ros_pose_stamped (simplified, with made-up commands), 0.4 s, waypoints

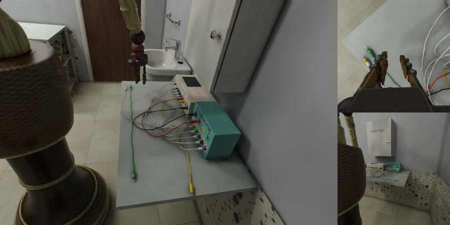R 608 166 88, 12 8 -99, 60 -80 1, 34. Base. Camera 207 -769 604, 46 66 -60, 86 -50 11
pose: {position: {x: 0.6084, y: 0.1661, z: 0.0882}, orientation: {x: -0.947, y: -0.314, z: -0.071, w: 0.018}}
gripper: {position: 0.0345}
base: {forward: 0.0000, left: 0.0000, turn_left: 0.000}

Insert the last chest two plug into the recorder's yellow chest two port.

pose: {position: {x: 0.5214, y: 0.2337, z: 0.0732}, orientation: {x: -0.841, y: -0.536, z: -0.063, w: 0.036}}
